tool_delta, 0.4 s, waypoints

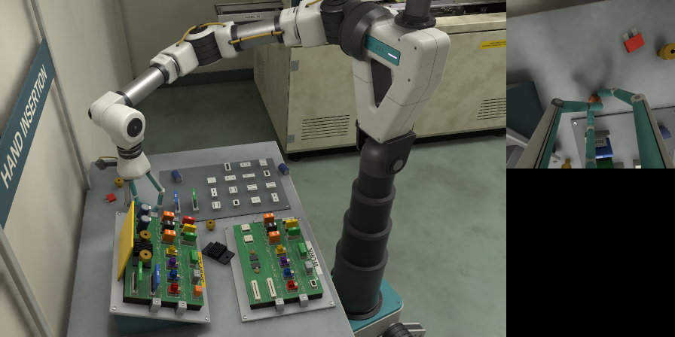R -310 884 943, 0 100 0, 46 0 89, 31, tips 0 21 185, 19 11 200, -19 11 199. Base. Camera 892, 0 61 79, 100 1 0

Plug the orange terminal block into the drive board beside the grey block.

R500500500500500500492t500500500i493496500m506497501 B500500500
